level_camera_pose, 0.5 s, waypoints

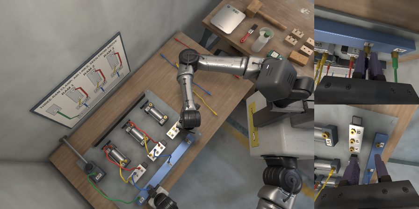R 145 991 190, -1 100 -4, 94 0 -33, 36. L -32 1097 -112, -45 81 36, -62 0 -78, 12. Base. Camera 1170, 0 95 31, 100 0 0
R536748298499600496594500467036 L492774222455581536438500422012 B500500500

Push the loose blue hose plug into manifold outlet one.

L492774222455582536438500422000
